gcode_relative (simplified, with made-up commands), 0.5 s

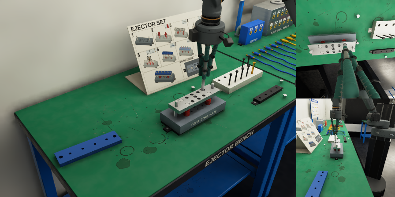R 421 -371 164, -1 0 -100, -34 -94 1, 15. Base. Camera 790 575 722, -13 -82 -56, -99 16 0

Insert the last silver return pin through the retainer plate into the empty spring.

G91 G1 X0.0 Y0.6 Z-22.9 A0.0 B0.0 C0.0 S7.1
